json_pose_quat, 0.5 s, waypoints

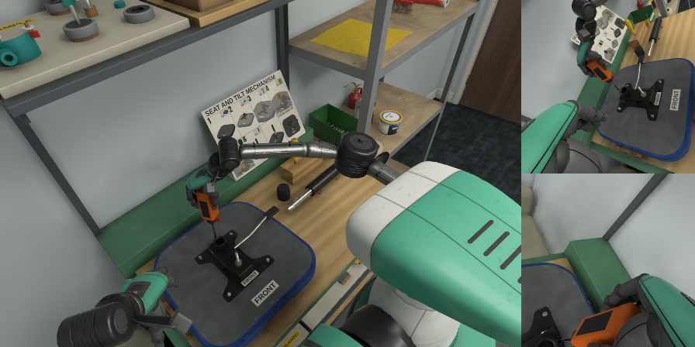R 609 74 293, -3 -2 -100, 86 51 -3, 35, tips 20 19 124, 23 69 126, 4 68 125, -12 66 122, -28 86 110. L 344 338 418, 1 0 -100, -70 71 -1, 96, tips 15 12 123, 21 -106 124, 4 -106 125, -13 -107 122, -28 -104 102. Base. Camera -8 368 1027, 55 -46 -69, -69 -72 -8
{"right": {"position": [0.609, 0.074, 0.293], "rotation": [0.007, -0.494, -0.869, 0.014], "gripper": 0.035, "thumb": [0.020, 0.019, 0.124], "index": [0.023, 0.069, 0.126], "middle": [0.004, 0.068, 0.125], "ring": [-0.012, 0.066, 0.122], "little": [-0.028, 0.086, 0.110]}, "left": {"position": [0.344, 0.338, 0.418], "rotation": [0.004, -0.380, 0.925, -0.003], "gripper": 0.096, "thumb": [0.015, 0.012, 0.123], "index": [0.021, -0.106, 0.124], "middle": [0.004, -0.106, 0.125], "ring": [-0.013, -0.107, 0.122], "little": [-0.028, -0.104, 0.102]}, "base": [0.000, 0.000, 0.000]}

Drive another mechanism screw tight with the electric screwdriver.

{"right": {"position": [0.618, 0.147, 0.295], "rotation": [0.002, -0.625, -0.780, 0.012], "gripper": 0.020, "thumb": [0.017, 0.067, 0.103], "index": [0.020, 0.040, 0.114], "middle": [0.005, 0.054, 0.119], "ring": [-0.012, 0.058, 0.120], "little": [-0.028, 0.088, 0.109]}, "left": {"position": [0.343, 0.338, 0.418]}}
